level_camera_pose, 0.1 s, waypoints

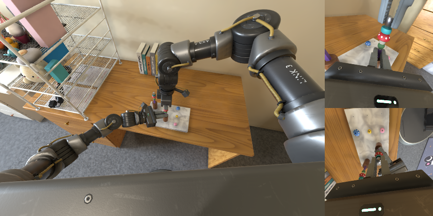R 20 554 371, 0 100 0, -6 0 -100, 13. L 16 637 370, 92 25 31, 32 0 -95, 9. Camera 1468, 0 84 54, 100 0 0
R505638343500600500494500400013 L504659343592525531532500405009

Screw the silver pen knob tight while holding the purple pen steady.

R505638343500600500446500416000 L504659342592526530532500405000
